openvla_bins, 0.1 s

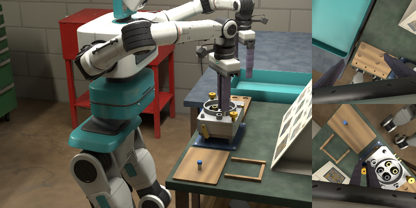R 220 7 1630, 4 93 38, -33 -34 88, 13. L 341 -137 1998, 4 92 38, 26 36 -90, 128. Base. Camera 794, -4 -92 -38

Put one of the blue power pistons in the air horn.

131 116 141 128 128 128 1 128 128 128 128 128 128 254 128 128 128
